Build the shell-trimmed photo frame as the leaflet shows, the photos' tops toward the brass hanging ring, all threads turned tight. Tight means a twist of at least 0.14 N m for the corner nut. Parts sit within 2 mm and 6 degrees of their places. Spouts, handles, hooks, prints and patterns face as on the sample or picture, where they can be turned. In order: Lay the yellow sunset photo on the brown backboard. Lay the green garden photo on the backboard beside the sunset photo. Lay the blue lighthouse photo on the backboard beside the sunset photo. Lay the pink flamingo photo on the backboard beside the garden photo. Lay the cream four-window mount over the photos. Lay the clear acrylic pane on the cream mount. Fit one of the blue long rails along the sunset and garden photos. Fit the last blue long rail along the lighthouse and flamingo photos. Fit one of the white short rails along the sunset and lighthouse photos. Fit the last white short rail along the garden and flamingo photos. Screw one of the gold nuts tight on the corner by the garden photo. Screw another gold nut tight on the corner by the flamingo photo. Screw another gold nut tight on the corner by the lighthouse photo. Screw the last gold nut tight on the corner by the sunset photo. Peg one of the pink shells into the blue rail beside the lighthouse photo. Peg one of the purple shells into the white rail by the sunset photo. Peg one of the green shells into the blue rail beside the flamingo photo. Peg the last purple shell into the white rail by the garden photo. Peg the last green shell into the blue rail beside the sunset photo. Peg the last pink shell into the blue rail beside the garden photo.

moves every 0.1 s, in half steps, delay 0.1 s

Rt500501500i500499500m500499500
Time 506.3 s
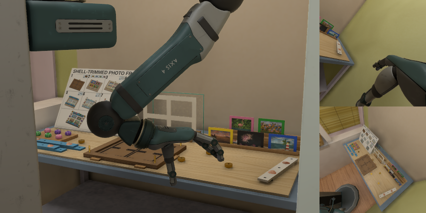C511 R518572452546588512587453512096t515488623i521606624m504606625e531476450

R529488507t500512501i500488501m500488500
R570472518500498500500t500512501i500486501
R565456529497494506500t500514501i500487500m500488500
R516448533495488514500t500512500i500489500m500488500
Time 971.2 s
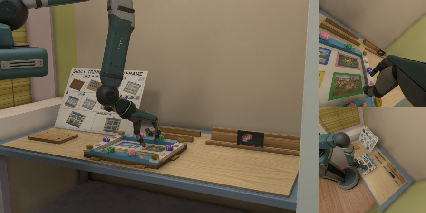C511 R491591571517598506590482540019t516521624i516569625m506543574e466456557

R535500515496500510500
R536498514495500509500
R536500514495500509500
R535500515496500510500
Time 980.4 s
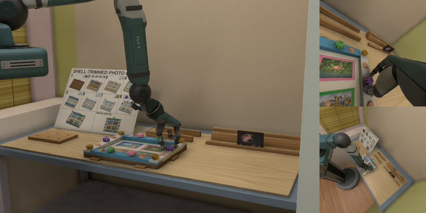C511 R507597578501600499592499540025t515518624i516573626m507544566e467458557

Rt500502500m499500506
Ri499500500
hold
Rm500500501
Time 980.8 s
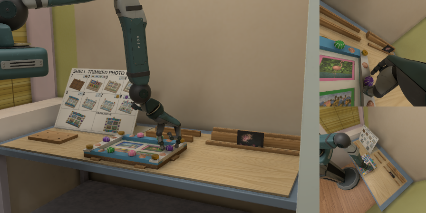C511 R507597578501600499592499540025t515519624i515575626m506543574e467458557

hold
R500498500
R500482500
R498466509500498500500
R491466537500492500500
R484478572500484500500
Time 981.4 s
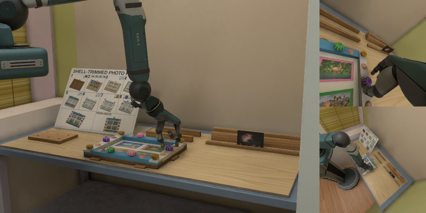C511 R507593579501600499591499541024t515519624i515575626m506543574e465454558

R478490596500480500500
R474496606500478500500
R473496605500478500500
R473500602500478500500
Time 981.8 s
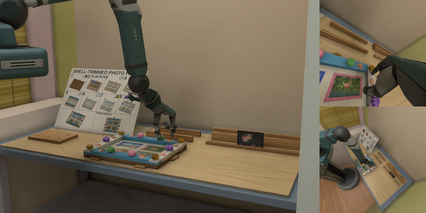C511 R502591598502600499584499554024t515519624i515575626m506543574e459454569

R479512580500484500500
R486526555500490500500
R492532527
R495530512
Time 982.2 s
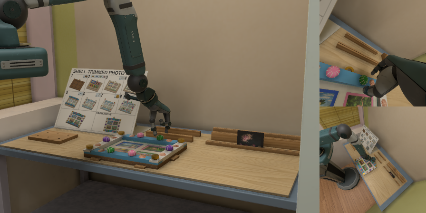C511 R499594612501600499578500563024t515519624i515575626m506543574e456459575

R497518503
hold
hold
R500500500500500500500
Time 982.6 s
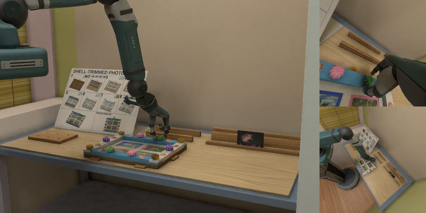C511 R498597613501600499578499563024t515519624i515575626m506543574e456461576

Rt500505500i500493500
hold
Rt500505500i500493500
Rt500504500i500493499
Rt500504500i500493500
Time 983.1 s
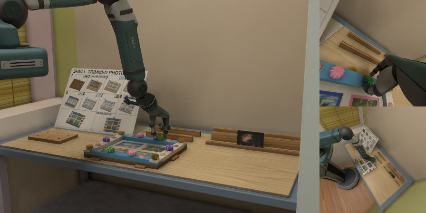C511 R498598613501600499578499563016t515524624i515568626m506543574e456461576

Rt500499500i500494500
Rt500503499i500496499
Rt500508498i501493497m500500498
Rt501512497i502491496m500500497
Rm500500497
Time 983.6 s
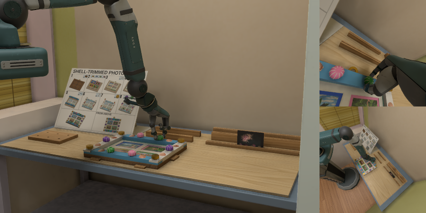C511 R498598613501600499578499563014t515525624i515564625m506543573e456461576

Rt501511498i501490498m500500497
Rm500500497
Rm500500497
hold
